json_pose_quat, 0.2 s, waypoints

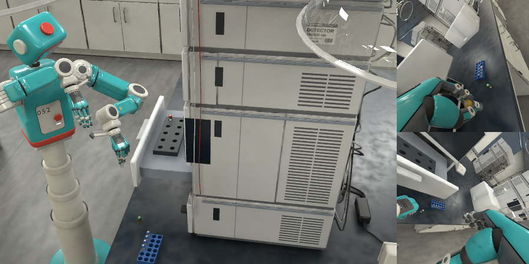R 322 42 384, 0 0 -100, 100 0 0, 63, tips 10 -8 81, 14 69 82, 3 70 83, -8 70 80, -19 69 68. L 355 128 194, 14 -1 -99, -99 5 -14, 6, tips 11 -21 82, 16 -35 83, 4 -38 83, -7 -27 40, -14 -27 36. Camera 1469 -341 1147, -66 47 -58, 59 81 -1
{"right": {"position": [0.322, 0.042, 0.384], "rotation": [0.000, -0.707, -0.708, 0.002], "gripper": 0.063, "thumb": [0.010, -0.008, 0.081], "index": [0.014, 0.069, 0.082], "middle": [0.003, 0.070, 0.083], "ring": [-0.008, 0.070, 0.080], "little": [-0.019, 0.069, 0.068]}, "left": {"position": [0.355, 0.128, 0.194], "rotation": [0.049, -0.686, 0.724, -0.053], "gripper": 0.006, "thumb": [0.011, -0.021, 0.082], "index": [0.016, -0.035, 0.083], "middle": [0.004, -0.038, 0.083], "ring": [-0.007, -0.027, 0.040], "little": [-0.014, -0.027, 0.036]}}

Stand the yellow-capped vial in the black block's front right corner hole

{"right": {"position": [0.322, 0.042, 0.385], "rotation": [0.000, -0.707, -0.708, 0.001]}, "left": {"position": [0.341, 0.134, 0.247], "rotation": [0.045, -0.629, 0.774, -0.054], "gripper": 0.000, "thumb": [0.012, -0.028, 0.080], "index": [0.015, -0.033, 0.082], "middle": [0.004, -0.035, 0.082]}}
